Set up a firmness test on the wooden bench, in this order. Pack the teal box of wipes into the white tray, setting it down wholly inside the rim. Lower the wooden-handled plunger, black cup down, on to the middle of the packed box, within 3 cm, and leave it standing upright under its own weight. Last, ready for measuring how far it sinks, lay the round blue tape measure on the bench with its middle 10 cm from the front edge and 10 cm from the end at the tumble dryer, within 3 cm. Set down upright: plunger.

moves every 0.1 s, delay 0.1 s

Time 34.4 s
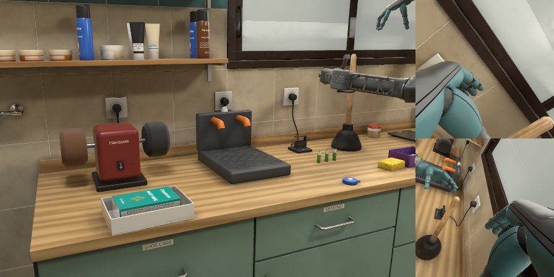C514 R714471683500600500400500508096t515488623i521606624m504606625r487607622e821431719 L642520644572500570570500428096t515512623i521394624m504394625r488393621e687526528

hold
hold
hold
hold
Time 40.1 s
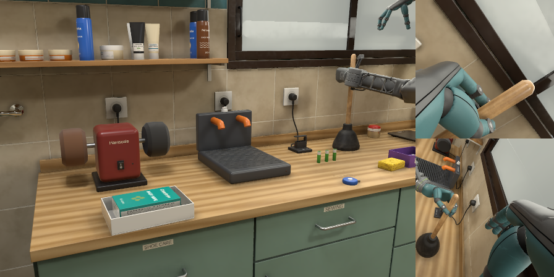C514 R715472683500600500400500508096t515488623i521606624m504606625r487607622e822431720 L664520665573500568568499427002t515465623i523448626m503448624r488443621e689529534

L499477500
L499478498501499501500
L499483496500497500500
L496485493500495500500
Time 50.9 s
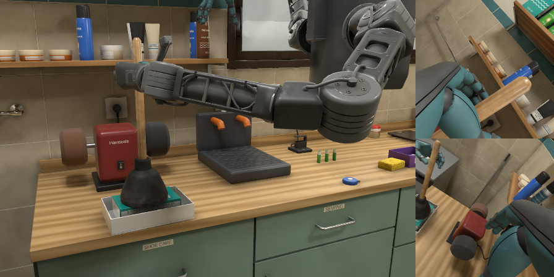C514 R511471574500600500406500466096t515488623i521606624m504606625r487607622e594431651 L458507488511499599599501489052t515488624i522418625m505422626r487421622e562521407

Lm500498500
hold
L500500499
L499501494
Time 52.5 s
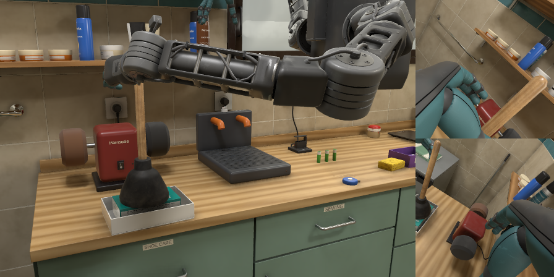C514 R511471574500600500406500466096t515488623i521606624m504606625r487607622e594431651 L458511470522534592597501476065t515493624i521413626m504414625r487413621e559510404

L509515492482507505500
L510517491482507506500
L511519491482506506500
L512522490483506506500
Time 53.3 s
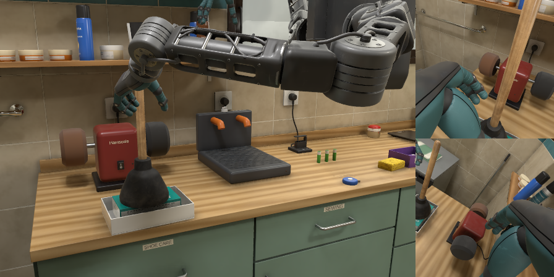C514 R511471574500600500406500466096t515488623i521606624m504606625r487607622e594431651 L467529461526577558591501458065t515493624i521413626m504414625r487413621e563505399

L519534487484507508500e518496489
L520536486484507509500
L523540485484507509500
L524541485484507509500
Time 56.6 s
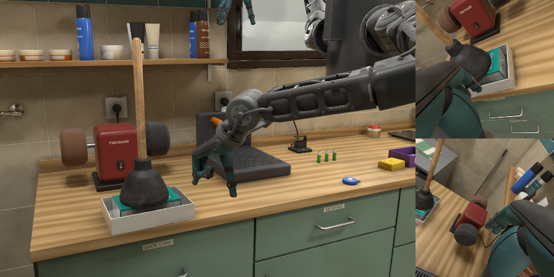C514 R530471584500600500405500470096t515488623i521606624m504606625r487607622e615431659 L505574453500600500575500434071t515512623i516395624m506457574r490460566e600503397

B444481485
B440479484
B436478483
B433476482
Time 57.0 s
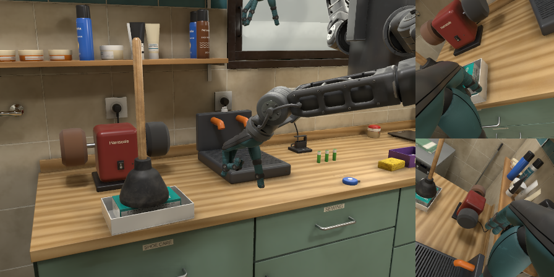C514 R554471598500600500404500474096t515488623i521606624m504606625r487607622e643431669 L524574468500600500572500431071t515512623i516395624m506457574r490460566e617503408

B432474481
B431472481
B430471481
B430470481
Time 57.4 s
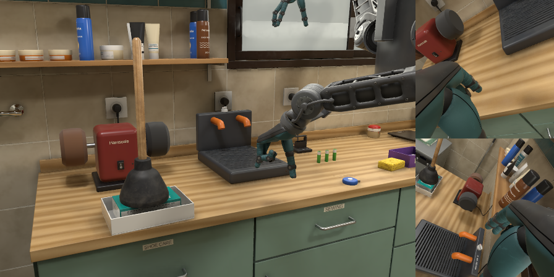C514 R581471612500600500402500478096t515488623i521606624m504606625r487607622e677432680 L545574484500600500569500428071t515512623i516395624m506457574r490460566e637503421

B431469481
B433468481
B435468482
B437469483
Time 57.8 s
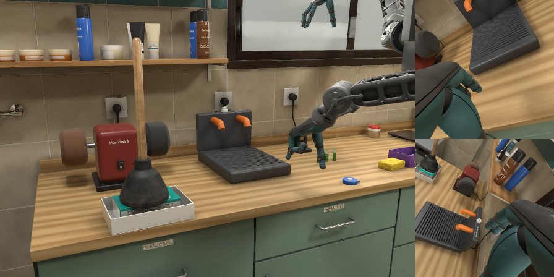C514 R614471629500600500401500484096t515488623i521606624m504606625r487607622e713432692 L570574503500600500565500424071t515512623i516395624m506457574r490460566e659503435

B440470483
B444470484
B448471485
B453474486
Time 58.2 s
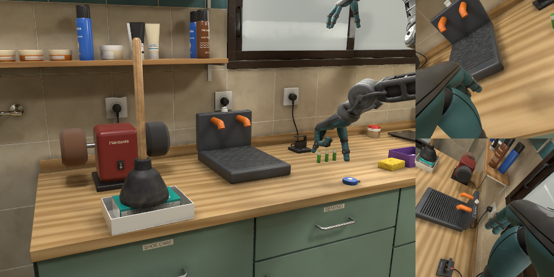C514 R647472646500600500401500489096t515488623i521606624m504606625r487607622e745432702 L597575523500600500560500420071t515512623i516395624m506457574r490460566e679503448

B458476487
B463478489
B468481491
B474484493
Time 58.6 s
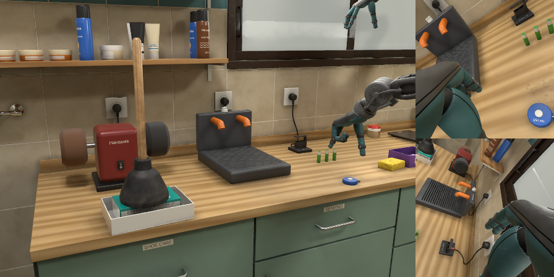C514 R667472656500600500400500493096t515488623i521606624m504606625r487607622e769432709 L612574534500600500558500418071t515512623i516395624m506457574r490460566e693503458

B480487494
B486491496
B492495497
hold
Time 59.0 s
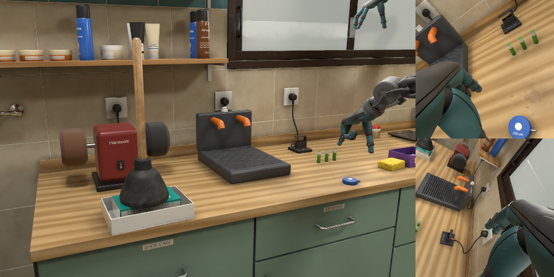C514 R680471663500600500400500495096t515488623i521606624m504606625r487607622e781432713 L623575543500600500556500417071t515512623i516395624m506457574r490460566e701503464

hold
hold
hold
hold
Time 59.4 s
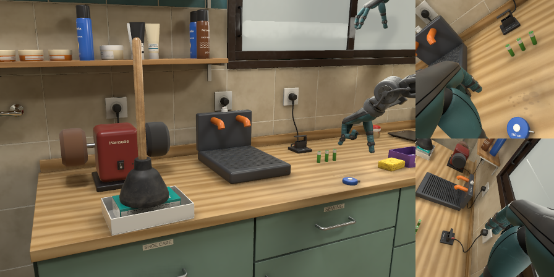C514 R681471663500600500400500495096t515488623i521606624m504606625r487607622e782431713 L623574543500600500556500417071t515512623i516395624m506457574r490460566e701503464

L501509504t500485502i499509502
L503520508t500484500i499511501
L503532509i500513500
L502537507t500498500i500504500
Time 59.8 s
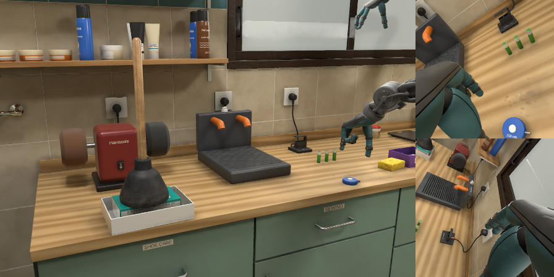C514 R681471663500600500400500495096t515488623i521606624m504606625r487607622e782431713 L624580545500600500556500417052t515498624i515405625m506457574r490460566e700505465

L501541504500501500500t500491501i500511501m500500498r500500498
L501540502t500498500i500503500m500499500r500500499
L501534500t500494500i500507500m500500499
L500526500t500504499i500497498m500500501r500500501
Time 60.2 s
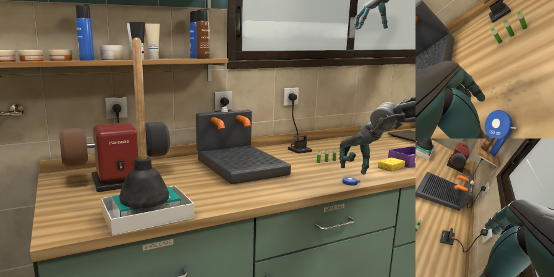C514 R681471663500600500400500495096t515488623i521606624m504606625r487607622e782431713 L625596547501600500555500417043t515493624i515413626m506456574r490460565e698512469

L499519500t498503499
L500514500
L500508500t499501500
Lt501501500
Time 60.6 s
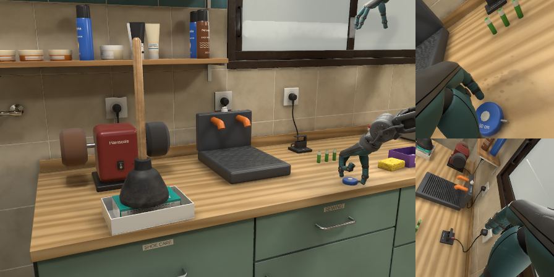C514 R681471663500600500400500495096t515488623i521606624m504606625r487607622e782431713 L625604547500600500555500417046t514495623i515411624m506456574r490460566e697516471

L500500500
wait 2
L500500500
L500501500
hold
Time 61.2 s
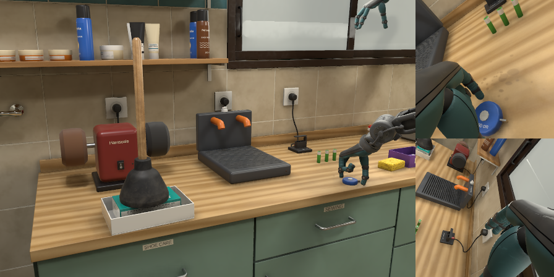C514 R681471663500600500400500495096t515488623i521606624m504606625r487607622e782431713 L625604547500600500555500417047t515496623i515411624m506456574r490460566e697517471

L500502500
L500501500
hold
hold
hold
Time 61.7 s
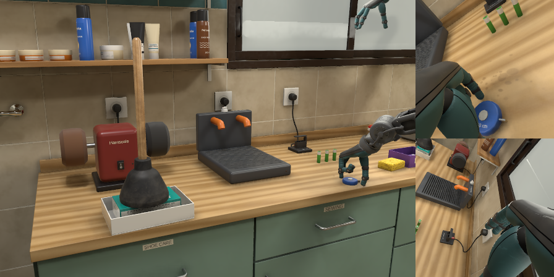C514 R681471663500600500400500495096t515488623i521606624m504606625r487607622e782431713 L625605547500600500555500417047t515496623i515411624m506456574r490460566e697517471

L500501500t500497495i500505492
L500503500t500495493
L500505500t500496493i500504492
L500505500t500495491i500504492
L500505500t501495492i501504493
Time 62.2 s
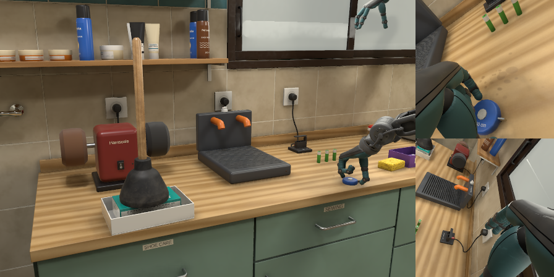C514 R681471663500600500400500495096t515488623i521606624m504606625r487607622e782431713 L625606547500600500555500417039t515491617i515417616m506456574r490460566e697517472

L500505500t501494492i501504494
L500505500t501495495i501505497
L500504500t500495498i500505499
L500503500t500495499i500505500
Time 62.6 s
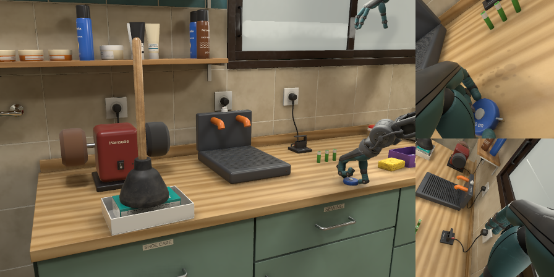C514 R681471663500600500400500495096t515488623i521606624m504606625r487607622e782431713 L625608547500600500555500417028t516483607i516424608m506456574r490460566e697518472

L500502500t500498500i500501500
Lt500494499i501505498m500500498r500500499
Lt500491498i501509497m500500497r500500497
Lt500490498i501511497m500500497
Lm500500497r500500497
Li502511497m500500497r500500497
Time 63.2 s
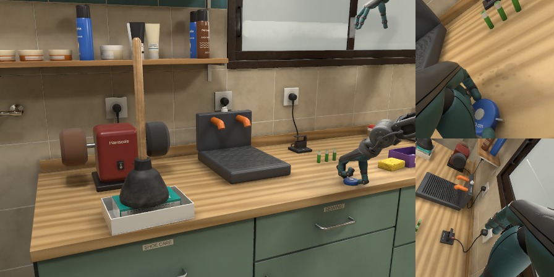C514 R681471663500600500400500495096t515488623i521606624m504606625r487607622e782431713 L624608546500600500555500417028t516483607i516423608m506456571r490460563e697519473

Lm500500497
Lm500500497r500500497
L500500500
L500499500m500500497r500499497
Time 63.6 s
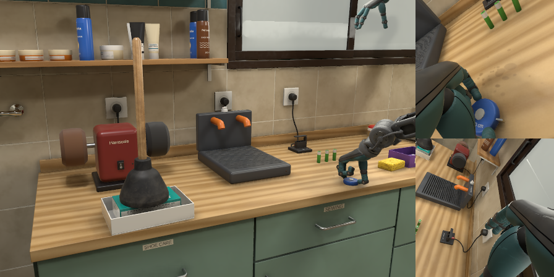C514 R681471663500600500400500495096t515488623i521606624m504606625r487607622e782431713 L624608546500600500555500417027t516483607i516423608m506456568r490460560e697519473

L501498500
L502496500t500490498m500500497r500499498
L501493500
L500489500t501493498i500505499m500499498r500499499
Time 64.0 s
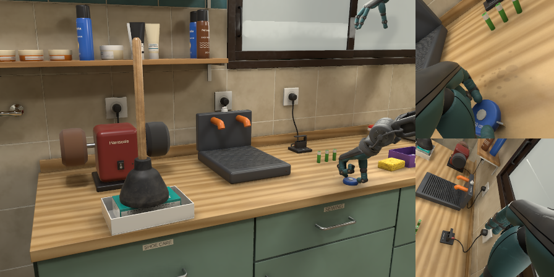C514 R681471663500600500400500495096t515488623i521606624m504606625r487607622e782432713 L625607546500600500555500417017t516476606i518432605m506456565r490459557e697518472

L499488499500499500500t501496499i500504500r500499499
L500491499500498500500t501502502i500502503m500500511r500502510
Lt501501502i500502503r500502510
Lt500499501i500502502
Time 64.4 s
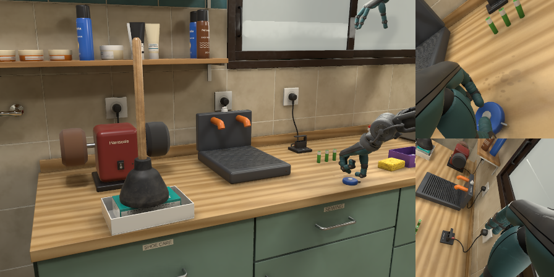C514 R681471663500600500400500495096t515488623i521606624m504606625r487607622e782431713 L624603546500600500556500417008t517470605i518437606m506456565r490459558e698516471

L500500500t500496501i500504501m500500503
Lt500496500i500505500
Lt500496500i500505500
Lt500497500i501505500
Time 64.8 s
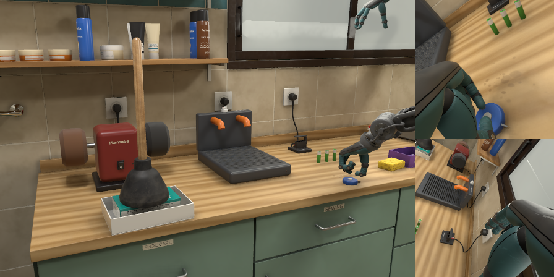C514 R681471663500600500400500495096t515488623i521606624m504606625r487607622e782431713 L624602546500600500557500418005t517469606i518439608m506456574r490460566e698516471

Lt500497500i501505500
Lt500497500i501505500
Lt500497500i500504500
Lt500502500i499496500
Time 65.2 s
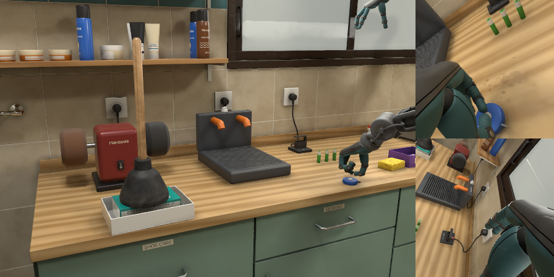C514 R681471663500600500400500495096t515488623i521606624m504606625r487607622e782431713 L625602546500600500557500418000t518465606i519446608m506457574r490460566e698516471

Lt499515500i498482500
Lt497522505i496474506
Lt498519512i496472515
Lt498519515i498483513
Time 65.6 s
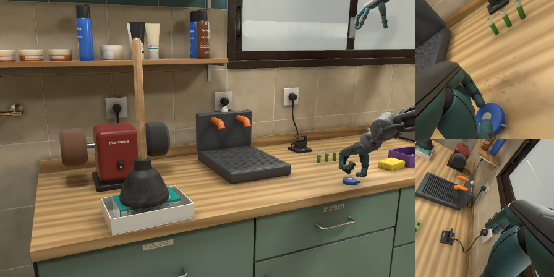C514 R681471663500600500400500495096t515488623i521606624m504606625r487607622e782431713 L625602546500600500557500418017t517476608i517431610m506457574r490460566e698516471

hold
Lt500508505i501496502
hold
hold
